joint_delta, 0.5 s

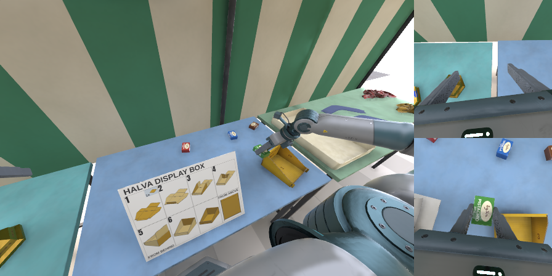R joints 90 102 -103 128 -103 56 28, 429 -515 145, 40 11 -91, 4 -99 -11, 50. L joints 69 73 -54 132 -119 86 60, 584 403 314, 64 7 -76, 11 -99 0, 128. Torso joints 737. Base. Head -27 42. Camera 127 -39 669, 66 -34 -67, -46 -89 0

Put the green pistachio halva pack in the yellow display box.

R503582502410632491247495 L500499500499499501500500 B500500500
